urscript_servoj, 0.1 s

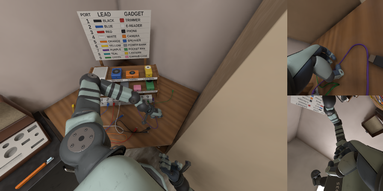R joints -6 29 129 111 22 -64 29, 230 7 1011, 13 1 99, -20 98 1, 14, tips 15 21 91, 14 58 92, 6 36 62, -9 34 55. L joints 86 65 63 120 24 22 -99, 436 206 810, 9 9 -99, -71 71 0, 8, tips 15 -25 90, 15 -54 91, 5 -36 63, -8 -34 56. Torso joints 735. Base. Head 40 49. Camera 112 51 1464, 50 42 -76, 64 -77 0
servoj([-0.0977, 0.4987, 2.2592, 1.9412, 0.3921, -1.1190, 0.5092]) # right
rq_move(212) # right
set_thumb([0.015, 0.021, 0.091]) # right
set_index([0.014, 0.058, 0.092]) # right
set_middle([0.006, 0.036, 0.062]) # right
set_ring([-0.009, 0.034, 0.055]) # right
servoj([1.5037, 1.1284, 1.0985, 2.0881, 0.4214, 0.3917, -1.7326]) # left
rq_move(230) # left
set_thumb([0.015, -0.025, 0.090]) # left
set_index([0.015, -0.054, 0.091]) # left
set_middle([0.005, -0.036, 0.063]) # left
set_ring([-0.008, -0.034, 0.056]) # left
set_torso([0.735])
set_base([0.000, 0.000, 0.0000])
set_head([0.6991, 0.8621])

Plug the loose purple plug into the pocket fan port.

servoj([-0.0978, 0.4990, 2.2587, 1.9415, 0.3923, -1.1193, 0.5083]) # right
rq_move(211) # right
set_thumb([0.015, 0.020, 0.091]) # right
set_index([0.014, 0.057, 0.092]) # right
set_middle([0.006, 0.037, 0.062]) # right
set_ring([-0.009, 0.034, 0.054]) # right
servoj([1.4765, 1.1150, 1.0844, 2.0646, 0.3784, 0.3944, -1.7585]) # left
rq_move(231) # left
set_thumb([0.014, -0.025, 0.090]) # left
set_index([0.015, -0.053, 0.091]) # left
set_ring([-0.007, -0.034, 0.056]) # left
set_base([0.000, 0.000, 0.0003])
set_head([0.6974, 0.8621])
